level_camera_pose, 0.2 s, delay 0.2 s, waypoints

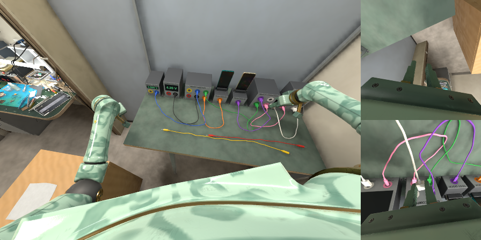R 539 531 448, -4 91 41, -100 0 -9, 20. L -343 529 366, -32 87 38, -75 1 -66, 26. Base. Head -11 57. Camera 654, 0 84 55, 100 0 0
R635633362496591541400500491020 L414632341468587538425501434026 B500500500 E500500

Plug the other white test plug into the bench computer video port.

R640639370507591541401501515000
